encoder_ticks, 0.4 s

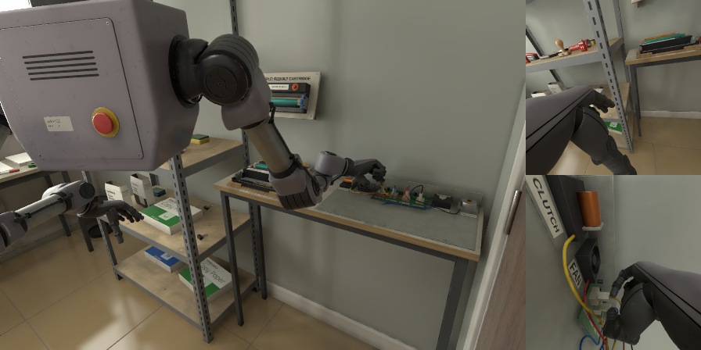R joints 19 18 57 -57 -62 38, 508 -605 45, -31 -76 -57, 83 -51 22, 9, tips 15 29 108, 22 63 111, 5 43 74, -11 40 66, -27 38 59. L joints -51 5 139 21 -44 7, 224 216 12, 9 -37 -92, -99 -7 -7, 96, tips 15 12 123, 26 -105 124, 5 -106 125, -16 -106 122, -40 -102 103. Torso joints 502. Base. Camera -498 -387 503, 91 19 -38, 18 -98 -7
2265,2256,2693,1397,1342,2478,9,15,29,108,22,63,111,5,43,74,-11,40,66,-27,38,59,1462,2109,3626,2282,1550,2130,96,15,12,123,26,-105,124,5,-106,125,-16,-106,122,-40,-102,103,502,0,0,2048

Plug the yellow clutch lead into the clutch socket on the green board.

2290,2256,2663,1397,1348,2469,9,15,29,108,22,63,112,5,44,73,-12,40,66,-27,38,59,1462,2110,3626,2282,1550,2131,96,15,12,123,26,-105,124,5,-106,125,-16,-106,122,-40,-102,103,502,0,0,2048
